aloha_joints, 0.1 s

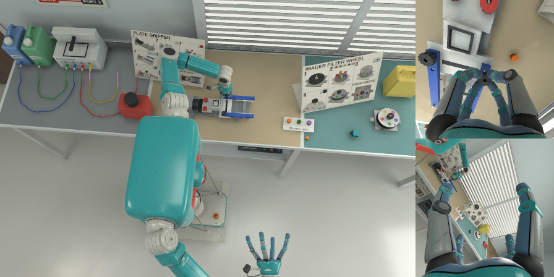R joints 40 42 9 97 128 -89 28, 419 -233 532, -10 99 -7, 92 12 36, 126, tips 0 -73 123, 72 0 123, 0 72 123, -72 0 123. L joints -34 67 10 116 -117 77 162, 199 543 99, 0 1 -100, -88 47 1, 17, tips 0 15 123, 14 0 123, 0 -16 123, -16 0 123. Torso joints 619. Base. Camera 290 -315 1814, -9 32 -94, 99 10 -6
[-0.596, 1.162, 0.179, 2.026, -2.036, 1.352, 2.829, 0.14, 0.000, 0.015, 0.123, 0.014, 0.000, 0.123, 0.000, -0.016, 0.123, -0.016, 0.000, 0.123, 0.700, 0.731, 0.156, 1.691, 2.240, -1.553, 0.488, 1.00, 0.000, -0.073, 0.123, 0.072, 0.000, 0.123, 0.000, 0.072, 0.123, -0.072, 0.000, 0.123, 0.619, 0.000, 0.000, 0.000]

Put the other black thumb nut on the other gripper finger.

[-0.592, 1.157, 0.169, 2.021, -2.044, 1.348, 2.829, 0.02, 0.000, -0.001, 0.114, -0.010, 0.000, 0.108, 0.000, 0.008, 0.109, 0.007, 0.000, 0.109, 0.700, 0.731, 0.156, 1.690, 2.240, -1.553, 0.488, 1.00, 0.000, -0.073, 0.123, 0.072, 0.000, 0.123, 0.000, 0.072, 0.123, -0.072, 0.000, 0.123, 0.619, 0.000, 0.000, -0.001]
